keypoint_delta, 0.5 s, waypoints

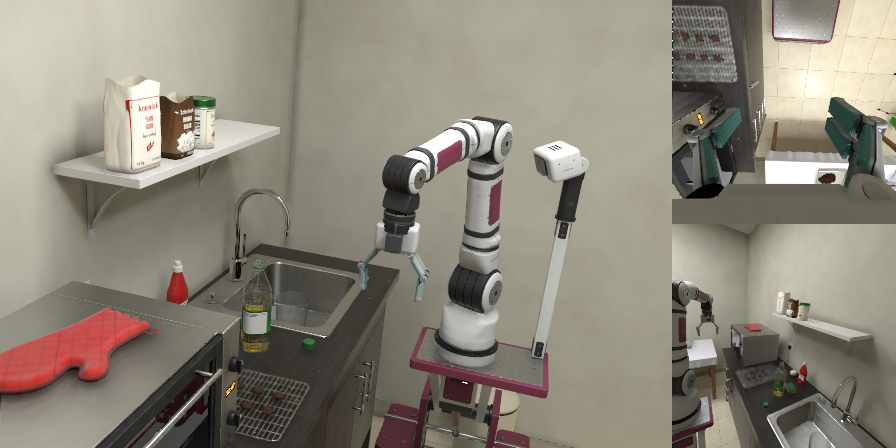R 158 536 1223, 0 100 0, 97 0 -25, 105. Camera 953, 3 31 95, 100 -8 0

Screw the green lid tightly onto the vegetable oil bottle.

R466563604506498492491500509
